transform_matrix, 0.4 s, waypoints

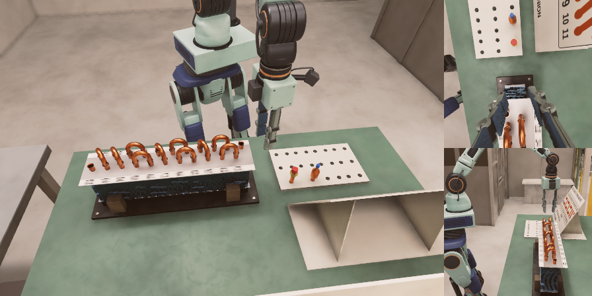R 532 -108 239, -1 1 -100, 98 -20 -1, 40. Base. Camera 909 -430 713, -60 32 -73, 48 88 -1
matrix: 0.196 0.981 -0.005 0.532 0.981 -0.196 0.006 -0.108 0.005 -0.006 -1.000 0.239; gripper: 0.040
base: 0.000 0.000 0.000

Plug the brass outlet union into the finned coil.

matrix: -0.128 0.992 -0.007 0.570 0.992 0.128 0.009 -0.006 0.010 -0.006 -1.000 0.120
